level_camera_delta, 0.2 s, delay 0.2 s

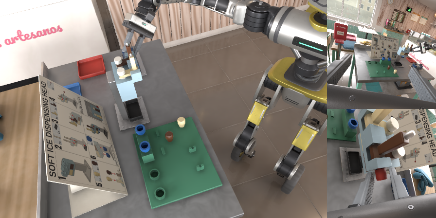R -187 580 745, -46 63 -62, -67 -71 -21, 30. L 517 438 274, -99 7 9, 8 -8 99, 110. Camera 833, -8 78 62, 99 11 0

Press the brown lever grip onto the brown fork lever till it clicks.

R536477510496506494515 L500500500500500500500
